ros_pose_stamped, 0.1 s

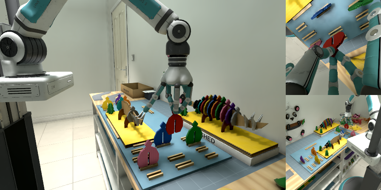R 612 -167 199, 0 -1 -100, 34 -94 0, 3, tips 0 -8 146, 96 -31 142, 6 8 147, -6 8 147, -100 -33 140. Base. Camera 434 -670 371, 12 97 -22, 99 -13 -1
pose: {position: {x: 0.6121, y: -0.1670, z: 0.1988}, orientation: {x: 0.985, y: 0.174, z: -0.001, w: 0.003}}
gripper: {position: 0.0025}
thumb: {thumb_x: 0.0000, thumb_y: -0.0079, thumb_z: 0.1461}
index: {index_x: 0.0958, index_y: -0.0311, index_z: 0.1424}
middle: {middle_x: 0.0059, middle_y: 0.0080, middle_z: 0.1467}
ring: {ring_x: -0.0059, ring_y: 0.0080, ring_z: 0.1466}
little: {little_x: -0.1004, little_y: -0.0329, little_z: 0.1396}
base: {forward: 0.0000, left: 0.0000, turn_left: 0.000}

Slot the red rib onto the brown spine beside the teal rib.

pose: {position: {x: 0.5944, y: -0.1315, z: 0.2314}, orientation: {x: 0.954, y: 0.301, z: -0.004, w: 0.002}}
gripper: {position: 0.0082}
thumb: {thumb_x: 0.0000, thumb_y: 0.0145, thumb_z: 0.1305}
index: {index_x: 0.0952, index_y: -0.0309, index_z: 0.1428}
middle: {middle_x: -0.0062, middle_y: -0.0098, middle_z: 0.1318}
ring: {ring_x: 0.0069, ring_y: -0.0088, ring_z: 0.1321}
little: {little_x: -0.1008, little_y: -0.0327, little_z: 0.1396}
